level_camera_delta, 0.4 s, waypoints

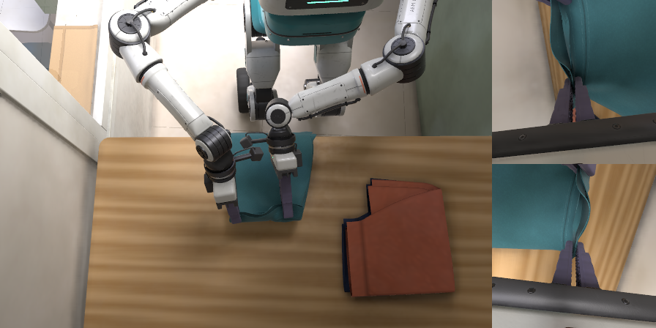R -25 1088 147, 16 87 -47, 9 -49 -87, 7. L 107 1095 160, 11 57 -82, -8 82 56, 6. Base. Camera 1193, 0 97 25, 100 0 0

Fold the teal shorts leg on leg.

R505471457485501496501 L506467456485501496499 B500500500
